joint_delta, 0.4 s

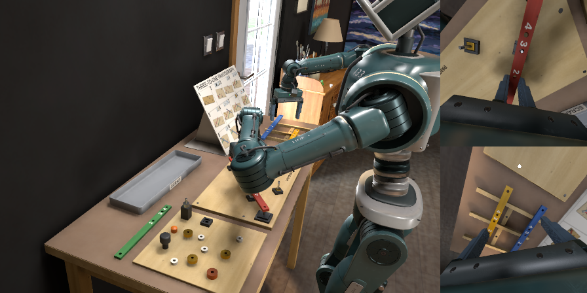R joints 78 80 -89 110 -96 80 -100, 389 -399 104, 1 0 -100, 76 65 0, 110. L joints 60 28 -77 106 64 -94 23, 397 73 51, 1 -1 -100, 77 63 0, 19. Torso joints 493. Base. Camera 102 1058 642, 33 -84 -43, -92 -39 4

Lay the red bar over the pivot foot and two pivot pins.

L495499497496494506497481 B500500500
